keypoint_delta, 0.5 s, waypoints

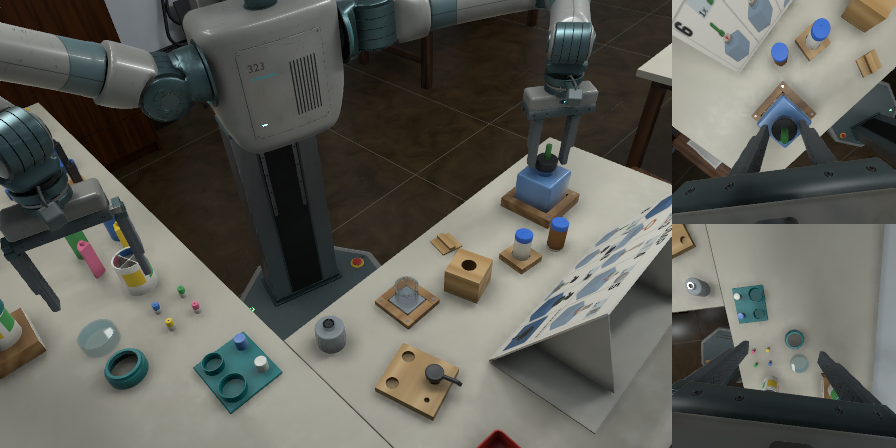R -430 574 544, 0 100 0, -90 0 -44, 128. L 377 707 933, 0 100 0, -100 0 -5, 56. Base. Camera 833, -7 67 74, 99 11 0

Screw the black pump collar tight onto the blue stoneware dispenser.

R500500500499500500499500500 L498501500528501447476500554 B500500500
